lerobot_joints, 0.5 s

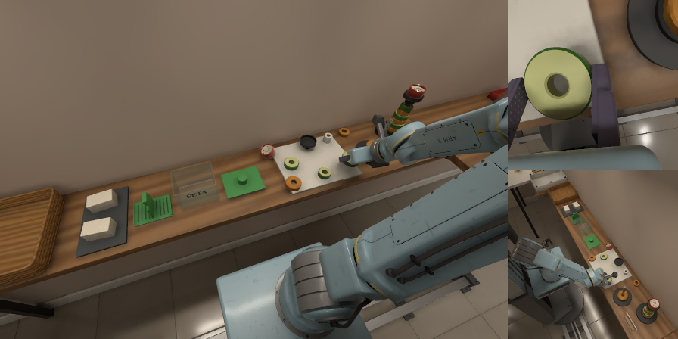R joints 105 26 56 134 31 11 94, 350 -307 63, 57 -5 -82, -9 -100 0, 56. Torso joints 471. Base. Camera 12 160 573, 60 -20 -78, -32 -95 0
{"j1.pos": 105.0, "j2.pos": 26.0, "j3.pos": 56.5, "j4.pos": 133.5, "j5.pos": 31.0, "j6.pos": 10.8, "j7.pos": 94.0, "grip.pos": 78, "t1.pos": 471.3, "forward.pos": 0.0, "left.pos": 0.0, "turn_left.pos": 0.0}

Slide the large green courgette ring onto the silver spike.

{"j1.pos": 102.6, "j2.pos": 18.1, "j3.pos": 49.5, "j4.pos": 117.8, "j5.pos": 18.5, "j6.pos": 35.3, "j7.pos": 97.0, "grip.pos": 77, "t1.pos": 471.5, "forward.pos": 0.0, "left.pos": 0.0, "turn_left.pos": 0.0}
